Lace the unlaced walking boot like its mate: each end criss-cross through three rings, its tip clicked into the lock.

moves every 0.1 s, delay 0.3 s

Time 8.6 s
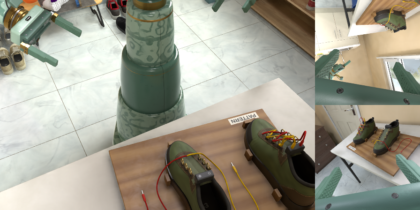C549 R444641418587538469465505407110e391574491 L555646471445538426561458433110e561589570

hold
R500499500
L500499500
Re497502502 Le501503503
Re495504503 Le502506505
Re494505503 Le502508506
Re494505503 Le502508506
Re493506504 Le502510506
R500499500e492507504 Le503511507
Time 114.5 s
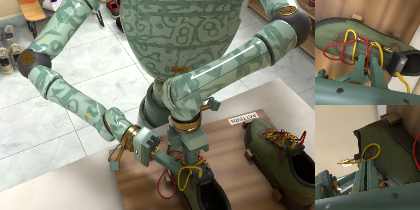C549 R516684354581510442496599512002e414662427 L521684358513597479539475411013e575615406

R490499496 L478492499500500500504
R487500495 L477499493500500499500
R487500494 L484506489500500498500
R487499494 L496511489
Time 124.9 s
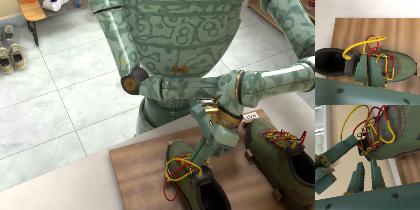C549 R538680365474509404498599510014e484688437 L523676355457584468479525594006e605646411

L500505500504497480500
L500504500504497480500
L501503500504497481500
L501502500503497484500
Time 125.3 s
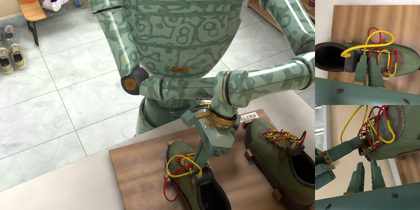C549 R538680365474509404498599510014e484688437 L524679354475592470480525595006e601641409

L501501500501498491500
hold
L501499500500500500500
hold
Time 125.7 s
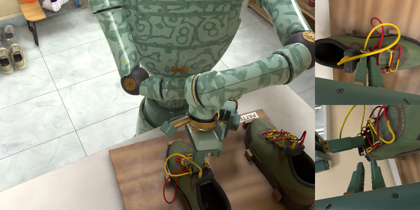C549 R538680365474509404498599510014e484688437 L524681354500597474483525595006e588632405

hold
hold
hold
hold
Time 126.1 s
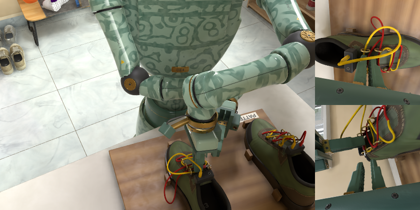C549 R538680365474509404498599510014e484688437 L525681354501597474483525595006e587631405

hold
hold
hold
hold
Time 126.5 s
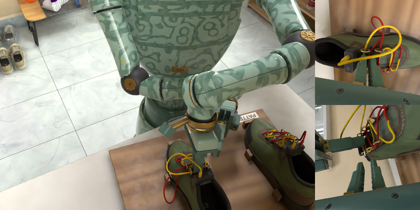C549 R538680365474509404498599510014e484688437 L525681354501597474483525595006e587631405

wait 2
L501499501
L503500501
L504500501500499500500
L504499501
L505499501500497500500
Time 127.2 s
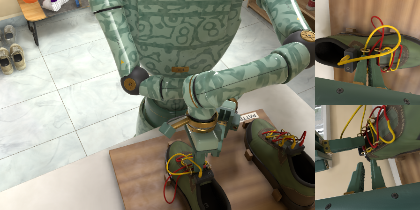C549 R538680365474509404498599510014e484688437 L525681354501597474483525595006e587631405

L505499501500494499500
L504500501500494499500
hold
hold
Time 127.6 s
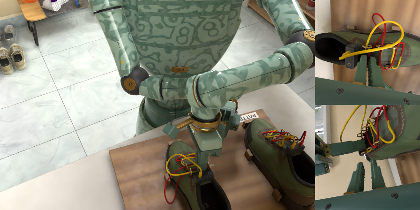C549 R538680365474509404498599510014e484688437 L527681354501597474480525595006e588631405

hold
R500499494
R499499487500501500500e501492490
R499499484501501501500
R498500483501501501500
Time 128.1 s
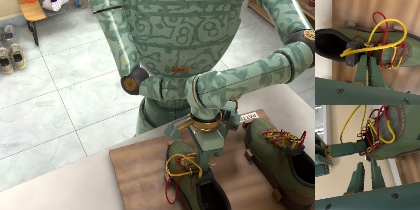C549 R538680365474509404498599510014e484688437 L528681354504597475476526594006e588631405

R498500485
R498500489
R498499494
L500499500
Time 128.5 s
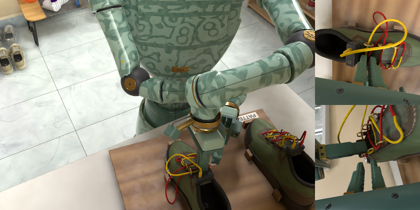C549 R538680358472509404497599511014e484684433 L528681354504597475476526594006e588631405

hold
hold
R500500500500500500486
hold
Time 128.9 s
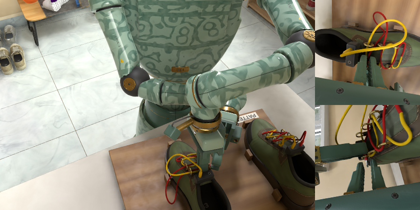C549 R537680355472509404497599511014e484683431 L528681354504597475476526594006e588631405

hold
hold
hold
hold
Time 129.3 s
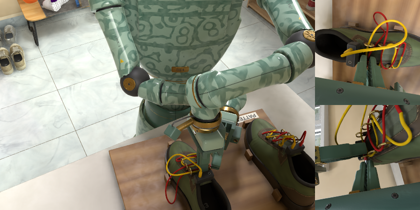C549 R537681355472510404497599511002e484683431 L528681354503597474476526594006e588631405

L499500501500500500510
L499500501500500500507
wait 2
R502499501 L500496501
R506499502 L500491502
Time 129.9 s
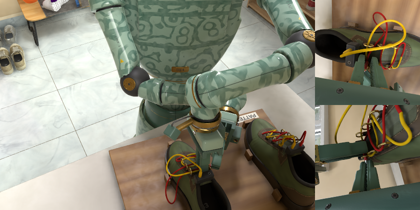C549 R537681355472510404497599511002e484683431 L528681354503597474476526594013e588631405

R508499502 L500487504
R509500502 L500485505
R509500503 L500485504
R511499503 L499487503
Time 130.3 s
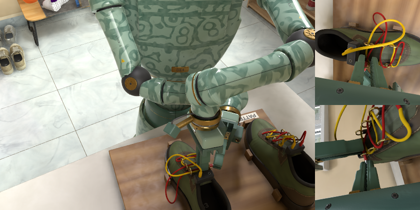C549 R539680355472509404497599511002e485683431 L528678355503597474476526594013e588630405

R512499503 L499491503
R514499503
R511499503
hold
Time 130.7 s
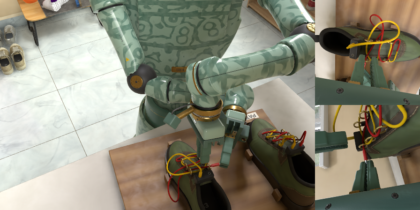C549 R543680356472509404497599511002e489682432 L527673356503597474476526594013e589626405

hold
hold
hold
hold
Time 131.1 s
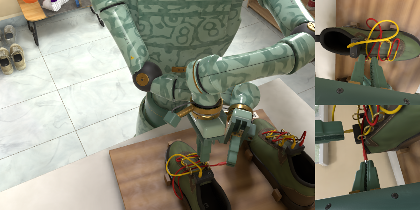C549 R546680357472509404497599511002e493680433 L527672356503597474476526594013e589625405

R500499500500500507500 L508495501502495498503
R499498500500500514500 L515490502504491496506
R499496501499500518500 L519487503505488494500
R499495501499500521500 L521487503506487493500
R499495501499500523500 L518492502505489494500
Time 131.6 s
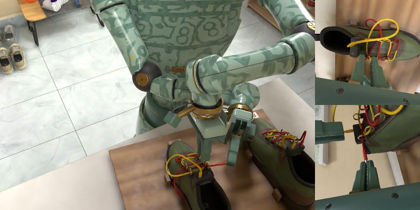C549 R546680357472509404496599511002e493680433 L528672356504597475475525594013e589624405

R499495501499500523500e495495491 L513499502503492496500
R499495500499500524500 L508504501502496498500
R499495500499500523500 L504507499
R500496501499499519500 L501506500
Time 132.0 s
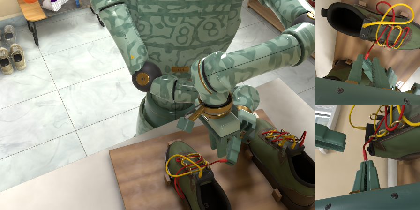C549 R546679357471500404467594510002e493679431 L536667357516597484461521590019e588618406

R500496501499499514500
R500498500500500507500
R500499501 L500499500
R500499501500500500500
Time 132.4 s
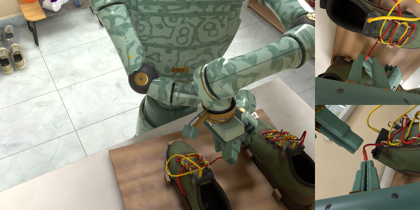C549 R546677357473489404437577509002e490677428 L539669357519597488457520588019e588619406

hold
hold
hold
hold
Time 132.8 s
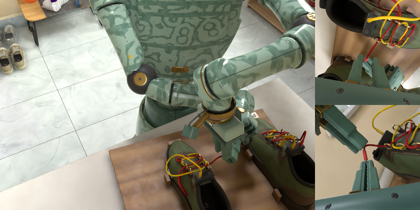C549 R546676357475487404430571509002e490677427 L539669357519597487457520588019e588619406

hold
L501503500500497499500
L502507499500494499500
L502508499
L502507499500498500500
L501504500
hold
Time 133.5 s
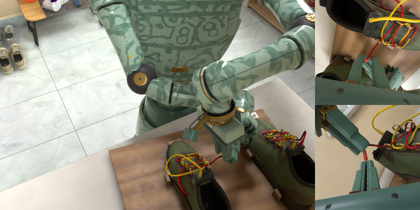C549 R546676357475486404430571509002e490677427 L540671357521597488453520586019e587620405

hold
L500499500500500500481
hold
hold
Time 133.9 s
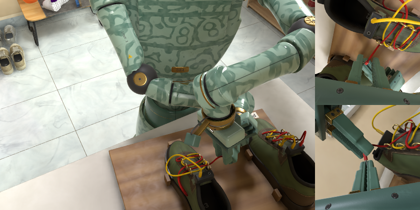C549 R546676357475487404430571509002e490677427 L540673356521597489452520585019e587622405

hold
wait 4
R500500501500500500512
hold
hold
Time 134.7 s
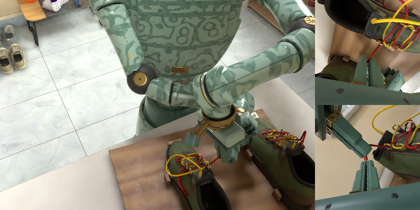C549 R546676357475487404430571509002e490677427 L540673356521597489452520585006e587621405

R500499500
R500499501
R502500507
R503502516
R500503523501497495500
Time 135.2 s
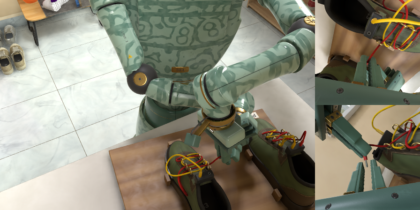C549 R546676357475487404430571509014e490677427 L540673356521597489452520585006e587621405

R494503526502494489500
R486504524504491482500
R480504521506487476500e457518503
R476503519507485472500e450516503 L504498504500501499500
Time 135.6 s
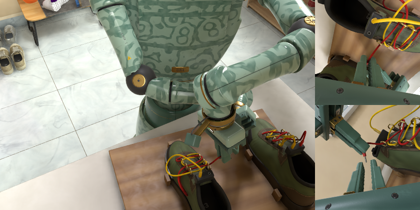C549 R546678364477489403434575507014e488680429 L540673356521597489452520585006e587621405

R475502519507485471500e449513505 L509497507500501498500
R475502517506486472500 L517494513501502497500
R475502514506486473500 L525491518502502496500
R471503511505483479500 L530490521502503495500
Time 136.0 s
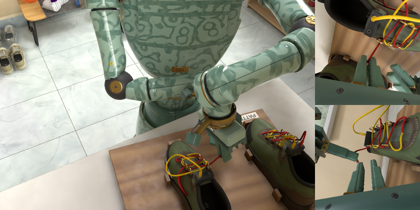C549 R538679373495504400464593505014e472688432 L541673357522597488453521586006e588621405

R466503507503479489500 L531489522502503495500
R460503503502476495500e410457493 L531490523502503495500
R455504500501474497500e407440500 L532489523502503494500
R456504498501475498500e419439512 L532489523502503494500
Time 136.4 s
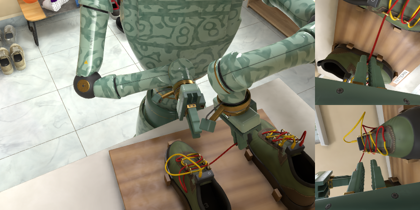C549 R526681379522510403495600509014e447690434 L552669364527596489457522588006e598617408

R460504498501477498500e438448521 L531489523503502495500
R470503500501483499500 L532489523503502495500
R481503500501489500500 L532489523502503494500
R490502500500494500500 L530490522502503494500
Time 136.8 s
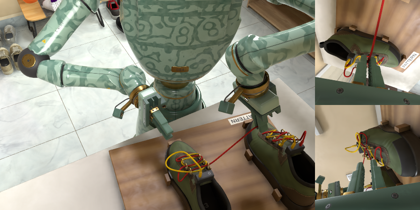C549 R507683379555509417497600509014e410668436 L566665374534594489463524590006e611612413

L528490520502503495500
L521493515502502496500
L513495509
L502497499
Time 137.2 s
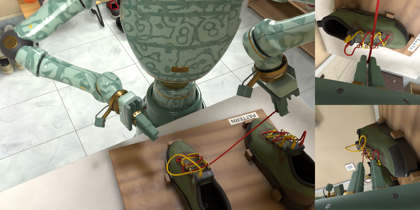C549 R500684379567509426497599510014e398658443 L579660383540591489469524592006e621607420

L494499489
R500499500 L486500477
L479499465
L473499455
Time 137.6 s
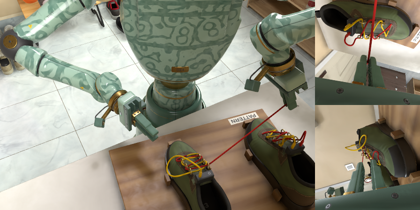C549 R500684379567509426497599510014e398658443 L583659384542590490471524593006e625604423

L470500450
L469502450499503507500
L468505453498505516500
L467508459498506525500
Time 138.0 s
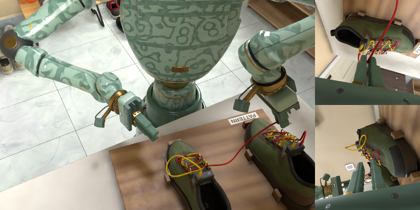C549 R500684379567509426497599510014e398658443 L573658368543590491471523593006e612604415

L465509463498508530500
L467507473497508532500
L469505484497508533500
L472503494498508534500
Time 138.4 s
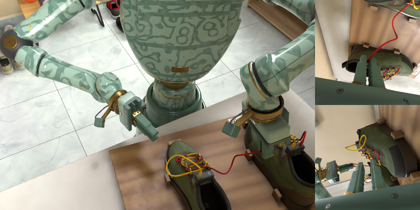C549 R500684379567509426497599510014e398658443 L559661349517598489472515595006e599612409

L472502501499508534500
L473501504499508532500
L475501505498507530500
L477503505499504520500e503532506
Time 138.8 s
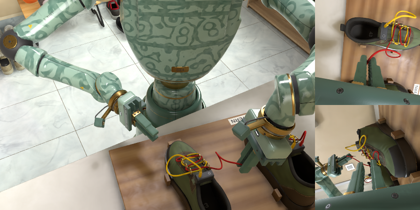C549 R500684379567509426497599510014e398658443 L545663344468594489479505598006e602625408

L480505506500502509500
L482507506
L484507506
L490504504
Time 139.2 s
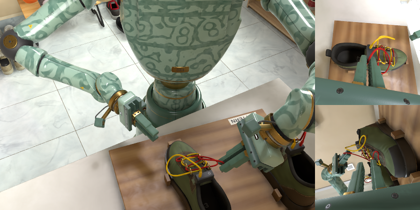C549 R500684379567509426497599510014e398658443 L535665346437577492487499599006e606639410

L497501502
hold
hold
hold
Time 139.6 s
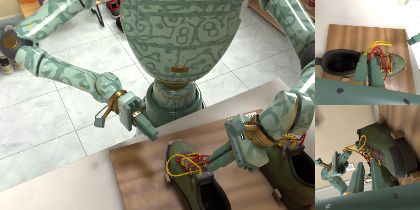C549 R500684379567509426497599510014e398658443 L529667348436577493487499599006e604643410

hold
hold
L501500500
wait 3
L501501501
L501503500
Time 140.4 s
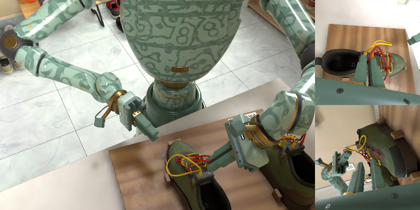C549 R500684379567509426497599510014e398658443 L530667348436577493488499599006e604643410

L500504500
L500504501
L500504501499500500500
L500504500
L500504500
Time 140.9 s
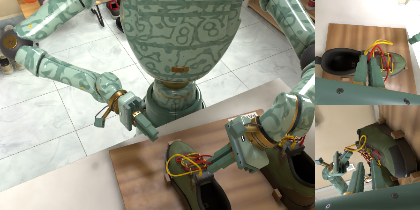C549 R500684379567509426497599510014e398658443 L530669347436577493488499599006e604643410

L501505501
L501505501
L501506501
L501506501
